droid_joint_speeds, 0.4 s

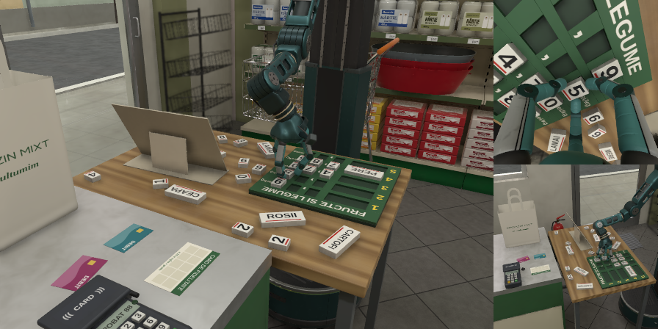R joints -18 33 49 37 -98 68, 485 200 30, 0 0 -100, 65 -76 0, 35, tips 0 -26 153, 23 13 152, -21 12 153. Torso joints 811. Base. Camera 1302 751 500, -69 -59 -42, -65 76 0

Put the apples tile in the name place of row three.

[0.01, -0.10, 0.32, 0.02, -0.17, 0.13, 0.69, 0.000, -0.009, 0.000, 0.006, 0.005, 0.000, -0.011, 0.006, 0.000, 0.000, 0.000, 0.000, 0.000]
